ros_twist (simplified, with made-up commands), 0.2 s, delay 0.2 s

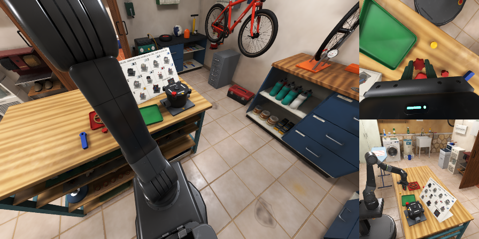R 461 89 93, 0 1 -100, -69 72 0, 30. Base. Camera -95 -28 586, 62 -24 -74, -36 -93 0

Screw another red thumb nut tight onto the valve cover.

twist: {linear: {x: 0.085, y: -0.211, z: 0.088}, angular: {x: 0.03, y: -0.03, z: 0.83}}
gripper: {position: 0.020}
cmd_vel: {linear: {x: 0.000, y: 0.000}, angular: {z: 0.00}}
